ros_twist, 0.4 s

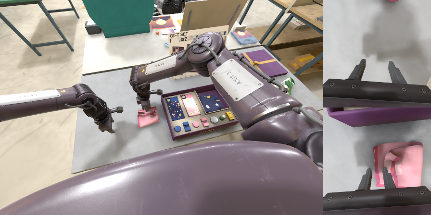R 512 -17 26, -1 0 -100, -100 1 1, 26. L 428 193 47, 0 0 -100, -100 0 0, 55. Base. Head -14 60. Camera 122 -15 693, 48 -12 -87, -24 -97 0

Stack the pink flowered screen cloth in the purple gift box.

right_twist: {linear: {x: 0.048, y: -0.001, z: 0.016}, angular: {x: 0.00, y: 0.00, z: 0.00}}
right_gripper: {position: 0.026}
left_twist: {linear: {x: 0.000, y: 0.000, z: 0.000}, angular: {x: 0.00, y: 0.00, z: 0.00}}
left_gripper: {position: 0.055}
cmd_vel: {linear: {x: 0.000, y: 0.000}, angular: {z: 0.000}}
head: {pan: 0.00, tilt: 0.00}
